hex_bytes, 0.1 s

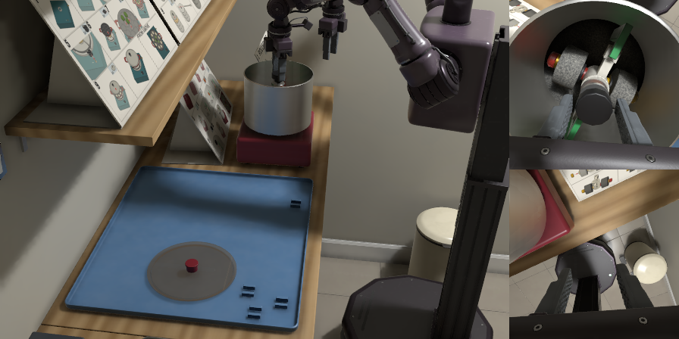R 245 724 1889, 0 100 0, 48 0 88, 52. L 76 739 1753, 0 100 0, 24 0 -97, 50. Base. Camera 1008, 0 52 85, 100 -1 0

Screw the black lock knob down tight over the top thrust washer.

8008008008008008008808008008007FE80062B8CC800800800
